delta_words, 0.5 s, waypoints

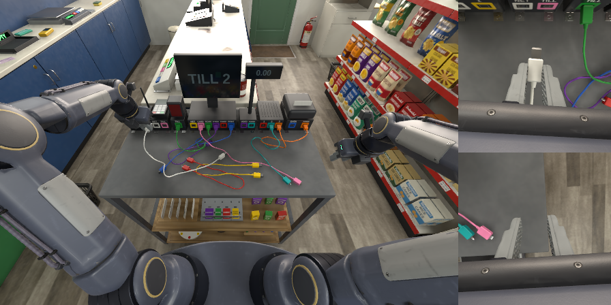R 382 495 368, 0 94 34, 100 0 1, 31. L -335 505 530, 4 94 33, 100 -1 -9, 17. Base. Head 0 52. Camera 1506, 0 79 62, 100 0 0

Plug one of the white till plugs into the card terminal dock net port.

R right 0 L left 18 down 72 away 41 ccw 5 close 17 B500500500 E500499
